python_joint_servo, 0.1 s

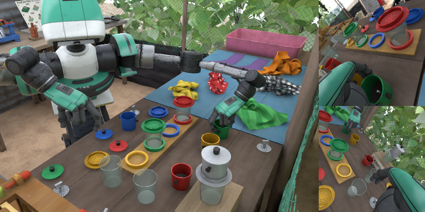R joints -38 134 78 96 121 -63 -11, 563 -83 224, 0 0 -100, 51 86 0, 81, tips 15 -1 125, 24 95 126, 6 96 126, -10 40 66, -21 39 59. L joints 95 64 -65 58 115 -104 -98, 546 444 48, 0 0 -100, 13 99 0, 57, tips 15 -11 125, 24 -83 125, 6 -82 125, -10 -40 60, -21 -39 54. Torso joints 102. Base. Camera 1230 -140 649, -78 36 -51, 42 91 -1
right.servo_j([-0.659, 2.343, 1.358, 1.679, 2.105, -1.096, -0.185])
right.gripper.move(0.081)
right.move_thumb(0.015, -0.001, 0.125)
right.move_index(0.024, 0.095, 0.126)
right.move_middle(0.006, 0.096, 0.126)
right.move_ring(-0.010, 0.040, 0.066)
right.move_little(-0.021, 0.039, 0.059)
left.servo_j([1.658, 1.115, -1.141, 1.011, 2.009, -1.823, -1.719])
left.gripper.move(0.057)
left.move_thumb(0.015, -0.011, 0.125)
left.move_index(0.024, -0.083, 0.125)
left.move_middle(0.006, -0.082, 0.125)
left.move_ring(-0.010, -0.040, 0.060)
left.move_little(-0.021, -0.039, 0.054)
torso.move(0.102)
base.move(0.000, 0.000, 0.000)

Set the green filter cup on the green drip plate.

right.gripper.move(0.082)
right.move_thumb(0.015, -0.002, 0.125)
right.move_index(0.024, 0.095, 0.125)
right.move_ring(-0.010, 0.040, 0.065)
left.servo_j([1.657, 1.118, -1.140, 1.017, 2.011, -1.822, -1.715])
left.gripper.move(0.042)
left.move_thumb(0.016, -0.023, 0.124)
left.move_index(0.023, -0.075, 0.125)
left.move_middle(0.006, -0.076, 0.124)
left.move_ring(-0.010, -0.041, 0.058)
left.move_little(-0.021, -0.040, 0.053)
